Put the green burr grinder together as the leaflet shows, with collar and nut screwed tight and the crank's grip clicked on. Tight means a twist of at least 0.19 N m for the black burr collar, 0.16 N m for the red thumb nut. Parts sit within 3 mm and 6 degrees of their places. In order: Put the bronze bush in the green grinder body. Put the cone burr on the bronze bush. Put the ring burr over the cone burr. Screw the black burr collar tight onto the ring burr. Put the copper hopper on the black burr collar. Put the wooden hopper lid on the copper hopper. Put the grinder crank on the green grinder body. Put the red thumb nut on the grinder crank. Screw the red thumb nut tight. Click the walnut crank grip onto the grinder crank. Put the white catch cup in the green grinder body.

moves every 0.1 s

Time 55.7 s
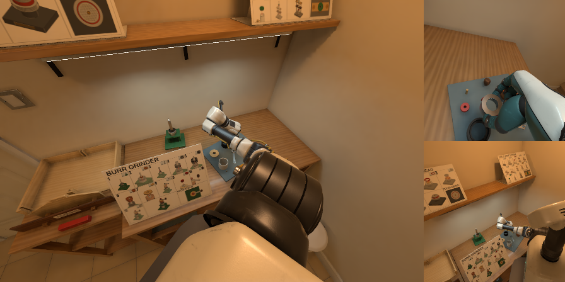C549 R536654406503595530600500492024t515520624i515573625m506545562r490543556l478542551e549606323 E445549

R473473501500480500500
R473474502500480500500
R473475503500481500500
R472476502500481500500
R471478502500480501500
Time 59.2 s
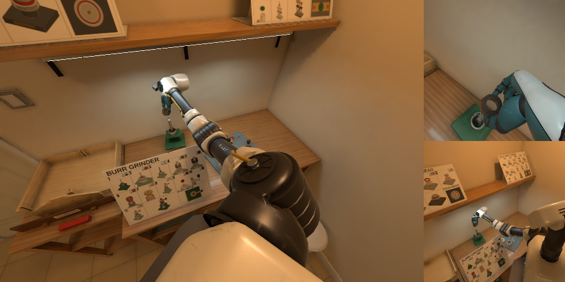C549 R439622415476596483443500582024t514520624i515573625m506545562r490543556l478542551e502592334 E445549

R500518498
R501511498
Rt502515497
hold
hold
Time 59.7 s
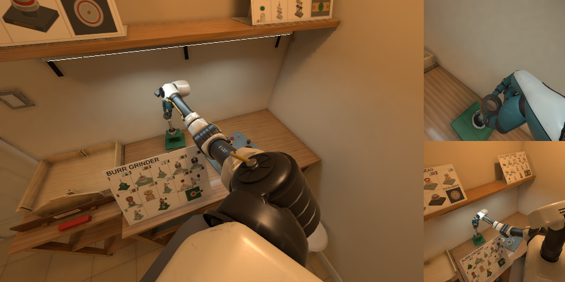C549 R439628415476596483443500582024t514520624i515573625m506545562r490543556l478542551e502593333 E445549

hold
hold
R500498499
hold
hold
R501498498
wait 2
R502499498500501500500
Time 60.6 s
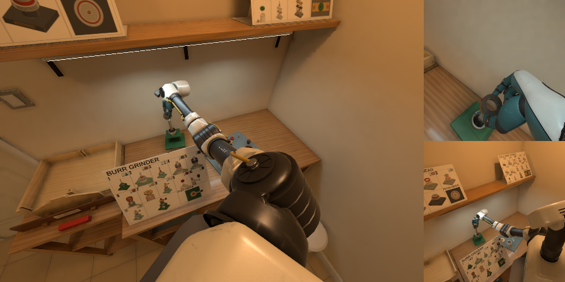C549 R439628415476596483443500582024t515520624i515573625m506545562r490543556l478542551e502593333 E445549

R502503497500502499500
R502510497
R500516497
R500524498
R500531498
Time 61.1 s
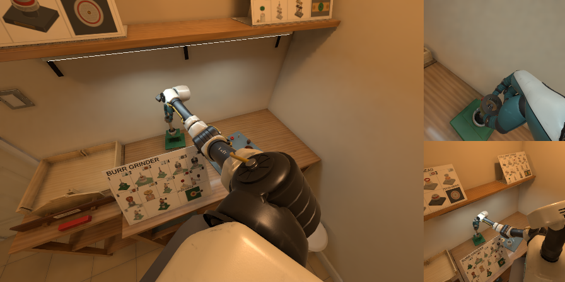C549 R439635415477596484444501583024t515520624i515573625m506545562r490543556l478542551e502595332 E445549

R501535498
R501533498
R500527498
R500518498
R501508498
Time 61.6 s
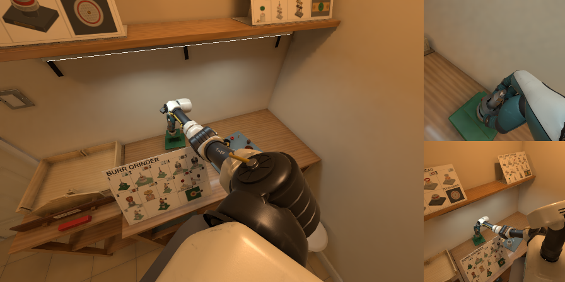C549 R439652415477596483444501583024t515520624i515573625m506545562r490543556l478542551e499595330 E445549

hold
hold
hold
R500498498
R500500499
R500502499
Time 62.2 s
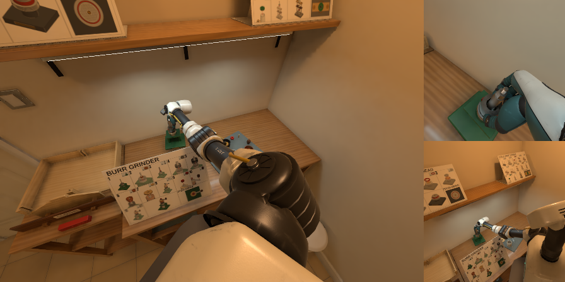C549 R439654415477596484444501583024t515520624i515573625m506545562r490543556l478542551e498594331 E445549

R500502498
R501502497
R501502497
R501503498
R500502498
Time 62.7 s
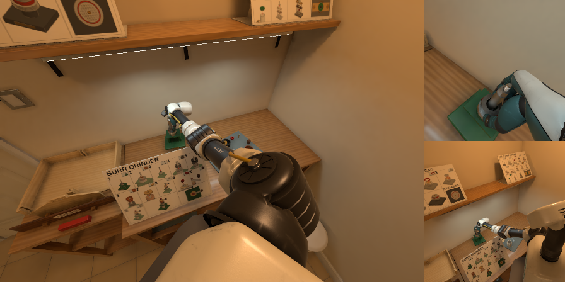C549 R439656415477596484444501583024t515520624i515573625m506545562r490543556l478542551e496592331 E445549

R501500498
hold
hold
R501497497
hold
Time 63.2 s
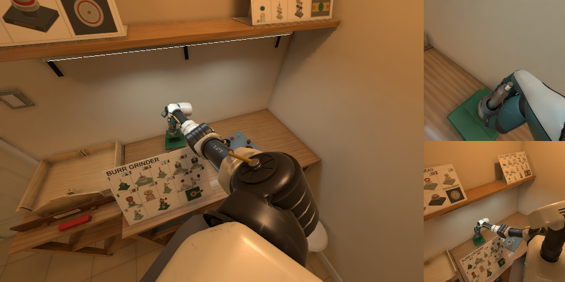C549 R439657415477596484444501583024t515520624i515573625m506545562r490543556l478542551e496591331 E445549

hold
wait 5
Rt501508499i501492499
Rt501500500i500499500
Rt500498500i500502500
R501495498t500496500i500504500
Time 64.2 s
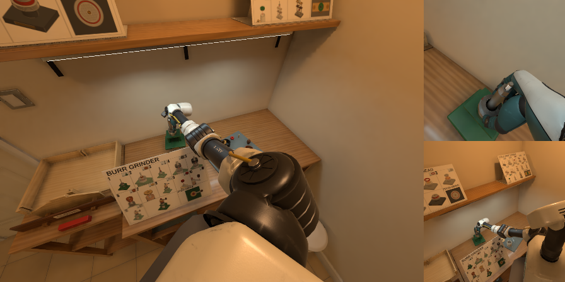C549 R439657415477596484444501583027t515518624i515574626m506545562r490543556l478542551e496592331 E445549

R501488497t500491500i500510500m500499503r500499502l500499501
R501479497t500490500m500499506r500496504l501497503
R501466497t500495500r500499505l500499504
R501456498i500501500m500500506r500499503l501499503
R501451498m500500506r500501505l501500506
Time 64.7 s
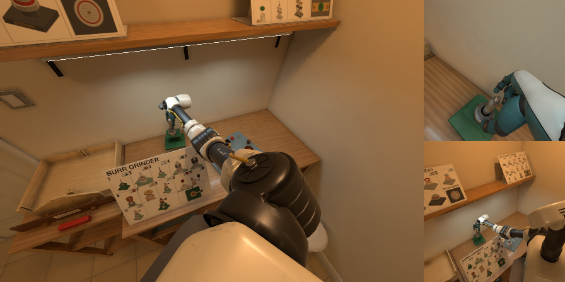C549 R439643415477596484444500583039t515510624i515583626m506544570r490541561l478540555e501596331 E445549

R501453498t500501500
R500463498m500500503
R500475498r500500502
R500486498
Rr500499501
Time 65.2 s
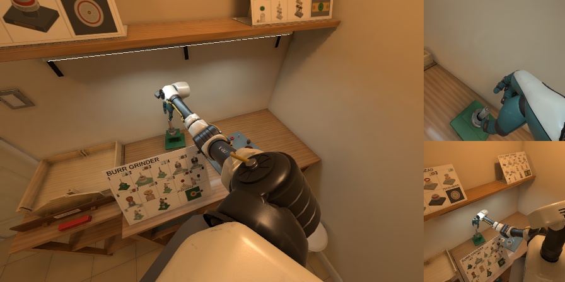C549 R439629415477596484444501583038t515510624i515583626m506544574r490541565l479540559e503594332 E445549

Rr500499501
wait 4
R500498499
hold
hold
R500499498
hold
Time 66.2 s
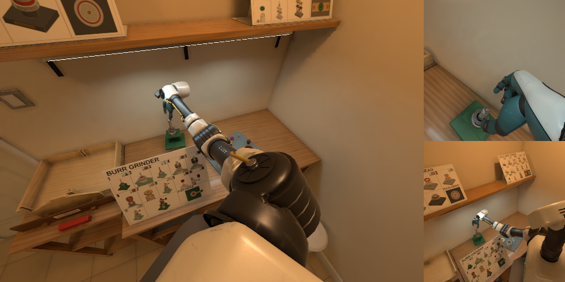C549 R439629415477596484444501583038t515510624i515583626m506544574r490540566l479540559e502594333 E445549

hold
Rt500499500i501501500m500500501
Rt500495501i502507501m499500512
Rt500487501i505515501m498514535
Rt500482499i506516499m499537546
Rt500483498i507514498m501557537
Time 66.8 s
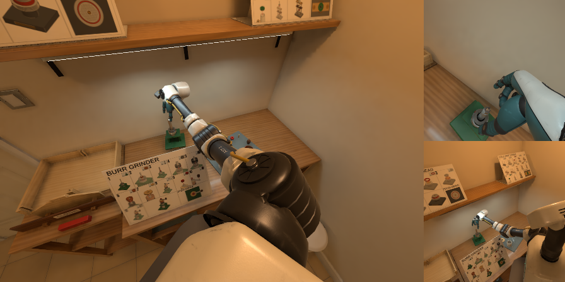C549 R439629415477596484444501583064t515498625i519598626m505556609r490540566l479540559e502594332 E445549

Ri504508498m502544517
Rm501526502
Rm500512499
hold
hold
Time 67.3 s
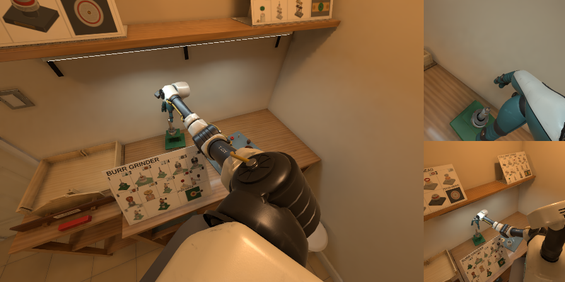C549 R439629415477596484444501583096t515488623i523606624m506605625r490540566l479540559e502594332 E445549

hold
hold
hold
R503489498500501500500t500517501i500485501m500488500
R509482497500503499500
R523486496501509498500t500514501i500487500m500488500
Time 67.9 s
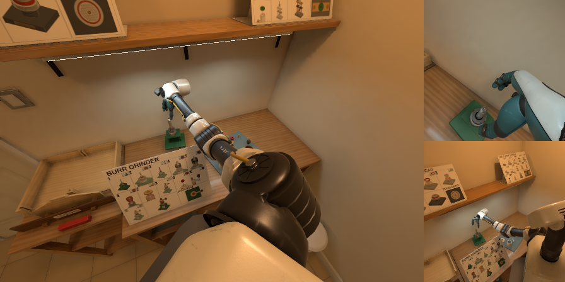C549 R442625415477596485447501585076t515503624i523592625m506596625r490540566l479540559e504594333 E445549

R536497493502514497500
R544504492502517497500m500495500
R547506492502519496500m500496500
R547508493501519496500
R547510492501519495500
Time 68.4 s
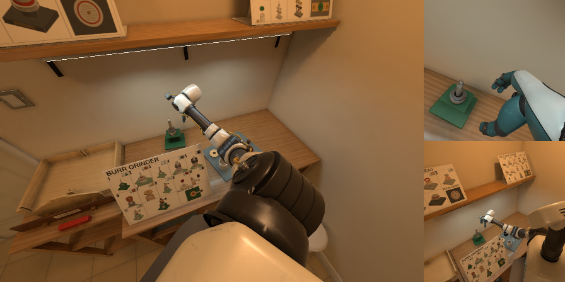C549 R465629412480598495477500597069t515505624i523589625m506589625r490540566l479540559e525605329 E445549

R547511492500519495500
R547512492500519495500
R548514493500519496500
R548515493500519496500
R547516493499519495500
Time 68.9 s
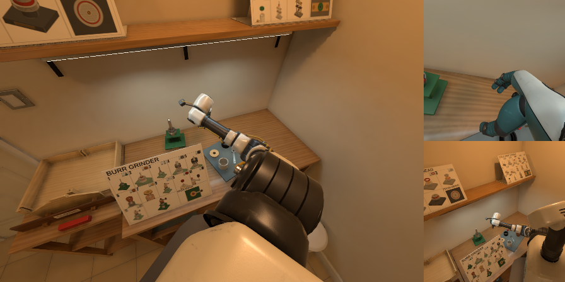C549 R487636410486599501508500600069t515505624i523589625m506589625r490540566l479540559e546605326 E445549

R546517493499519495500
R547520494499520495500
R547521494499520495500
R546522494498519496500
R546524494498518496500
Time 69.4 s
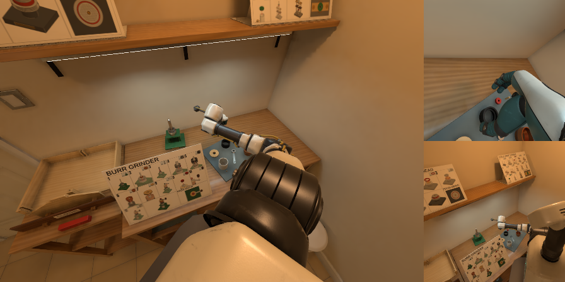C549 R512647407495600502542500591069t515505624i523589625m506589625r490540566l479540559e560600323 E445549

R541527495498516496500
R533530495498514497500
R521530496499510498500
R512528497499505498500
R506526499500502499500
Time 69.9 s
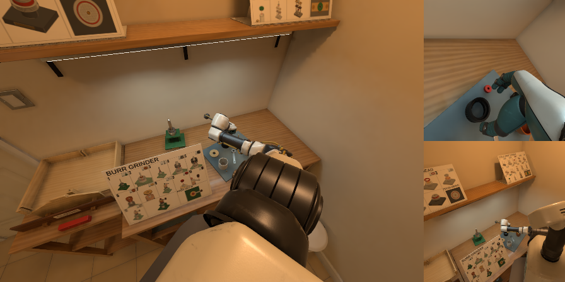C549 R527662405499600500560501580069t515505624i523589625m506589625r490540566l479540559e561604319 E445549

R503525499500502499500
R501523498
R499519499
R499510499
R499502499
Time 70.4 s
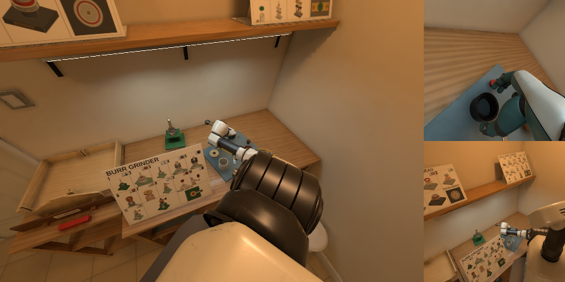C549 R528674405500600500561500579069t515505624i523589625m506589625r490540566l479540559e554610316 E445549

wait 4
R499498500
hold
R499498500
hold
hold
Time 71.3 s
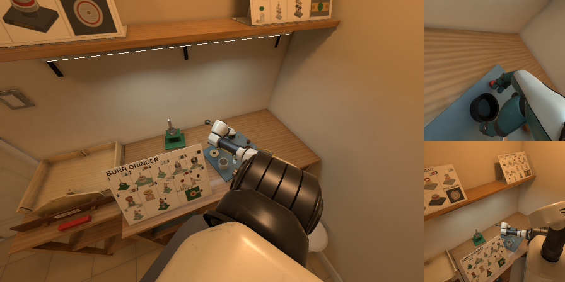C549 R528674406500600500561500579069t515505624i523589625m506589625r490540566l479540559e554610316 E445549

hold
R500504499t500503500i500498500m500498500
R500510499t500508500i500495500m500496500r500500498l500500499
R499512498t500503500i500498500m500498500r500500499l500499500
R499511498t500499500r500500501
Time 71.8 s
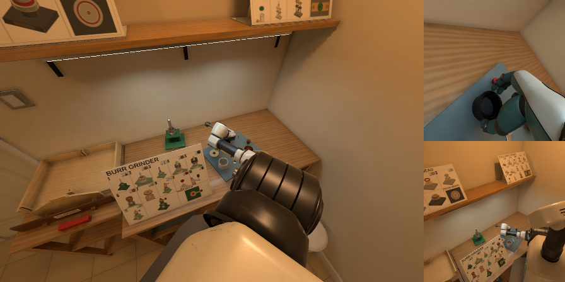C549 R528678405500600500561500579061t515510625i523586625m506586625r490540565l479539559e552612315 E445549

Rr500500501l500500501
R500501499
hold
Rt500504500i500495500m500495500
hold
Rt500504500i500495500m500495500
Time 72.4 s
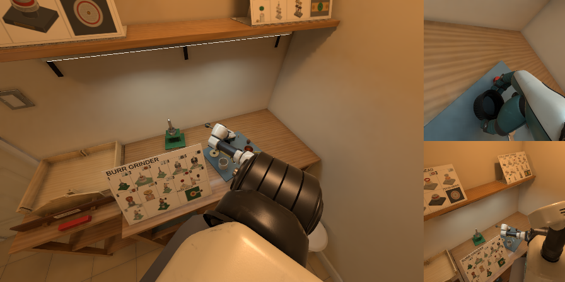C549 R528679405500600500561500579057t515510625i523582625m506582625r490540566l479539560e551613315 E445549

Rt500504500i500495500m500495500
Rt500499500i500495500m501495500
Rt500503500i500499500m500499500
Rt501510499i500498500m500498499r500500498l500500498
Rt501517499i500496500m500496499r500500497l501500497
Ri500494500m500494499r500500497
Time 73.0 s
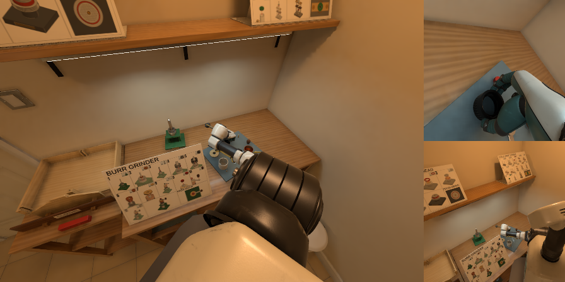C549 R528679405500600500561500579054t515511624i524581625m506581625r490540565l479539559e551613315 E445549

Rt500515498i499491499m500492498r500500497l501501497
Rm500491498r500500497
Rr500500497l500500498
Rt501515498m500492499r500500497l500500498
hold
Rr500501497l500501498
R499496499
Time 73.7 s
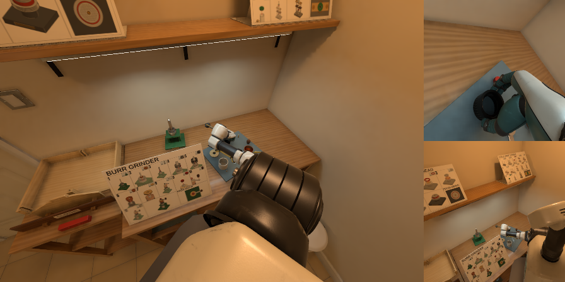C549 R528679405500600500561500579053t515512624i523580625m506580625r490541558l479541553e551613315 E445549

R499489499
R500479499r499501499l500501498
R499468500500499500500
R498461500500497500500
R495458500500494500500r500501499
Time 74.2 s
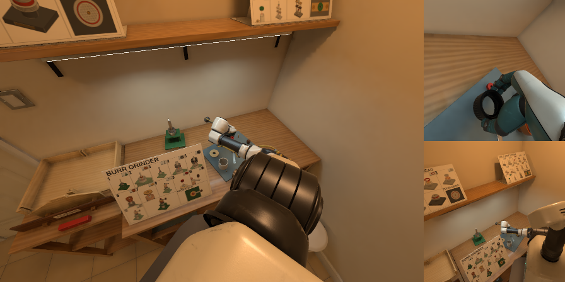C549 R528668405500600500560500580053t515512624i523580625m506580625r490542557l478542551e558608317 E445549

R491459500500491500500
R485465500499486500500
R481473501499482500500
R477478502500481500500
R474479502500481500500
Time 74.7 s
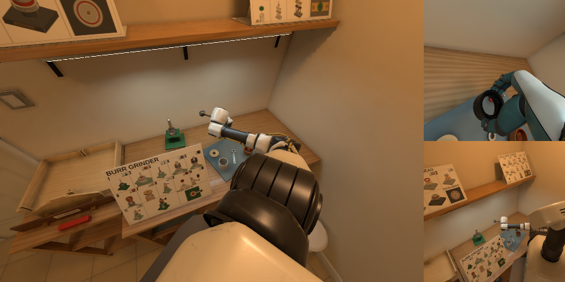C549 R520652406500600500538500593053t515512624i523580625m506580625r490542556l478542551e566596323 E445549

R471479502500481500500
R468479503500480500500
R464480503500480500500
R461480503500481501500
R458480504500481501500
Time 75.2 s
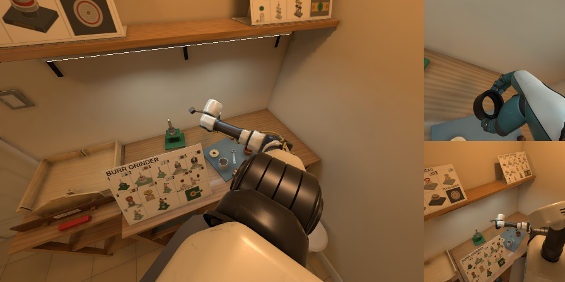C549 R501641408500600500500500600053t515512624i523580625m506580625r490542556l478542551e560598325 E445549

R455480505500481500500
R452480504500481500500
R450480504500481500500
R448480505501481500500
R447481505501481500500
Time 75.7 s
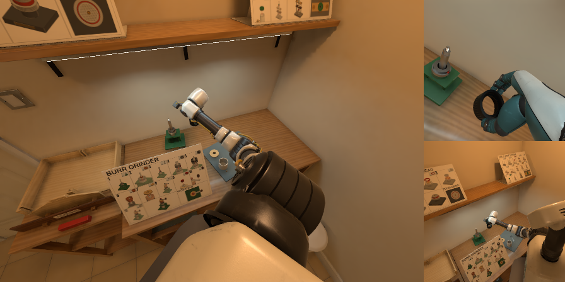C549 R478633411500600500469500595053t515512624i523580625m506580625r490542556l478542551e536605328 E445549

R447482504500482500500
R446482504500483500500
R447482504501484500500
R448483504501485501500t502516498r500501500
R453486504501486501500
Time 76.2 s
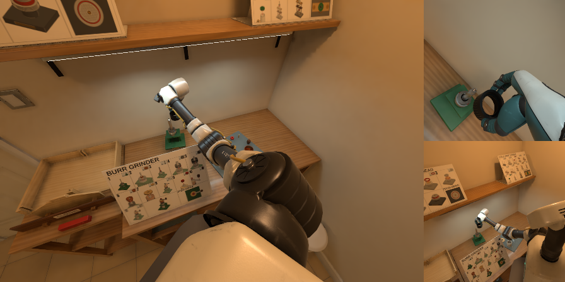C549 R448624414500600499440501580053t515512624i523580625m506580625r490543556l478542551e507600330 E445549

R459491503501488500500
R474501501501493500500
R488509499500497501500
R499508499
R501502499
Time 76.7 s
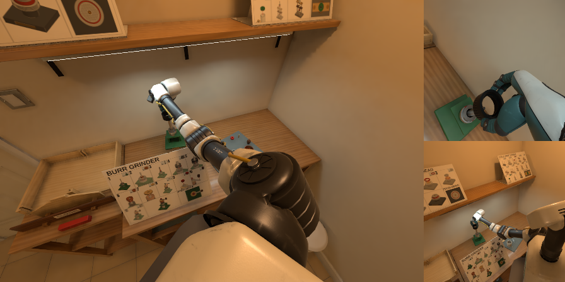C549 R439626415500600499433500574053t516512624i523580625m506580625r490543556l478542551e496593330 E445549

R501498498501500500500
hold
hold
R500501498501500500500
R501506498
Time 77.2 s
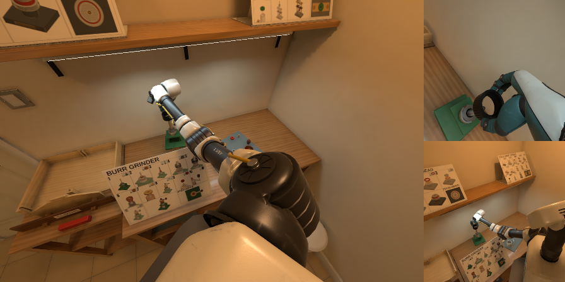C549 R439627415500600501433500574053t516512624i523580625m506580625r490543556l478542551e496594330 E445549

R501514498501500499500
R501521498
R500527498t500515498
R501530498
R501531498
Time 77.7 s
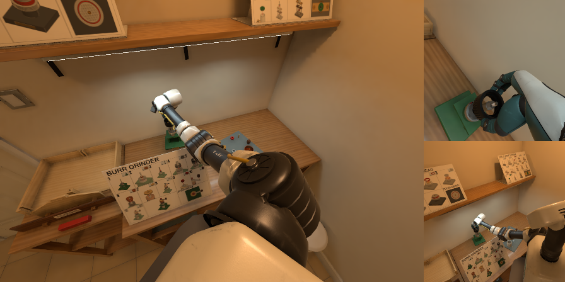C549 R439641415501600501433500574053t516512624i523580625m506580625r490543556l478542551e496596328 E445549

R501531498
R500524499
R500516499
R500507498
hold
